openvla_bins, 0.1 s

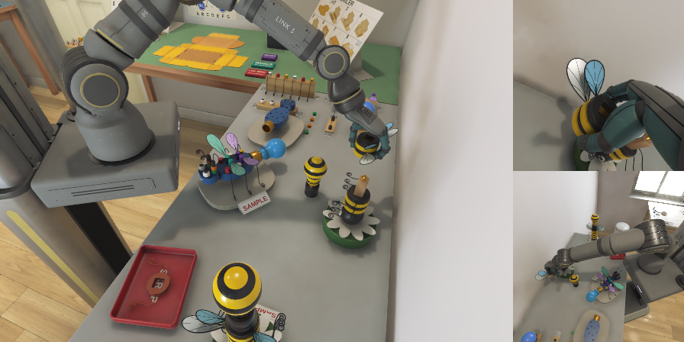R 251 -52 668, 8 67 74, 77 43 -47, 45, tips 13 11 104, 20 69 105, 6 68 105. Base. Camera 594, -2 -72 -70

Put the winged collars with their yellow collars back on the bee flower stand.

124 131 113 128 126 125 95 128 128 128 128 128 128 128 128 128 128 128 128
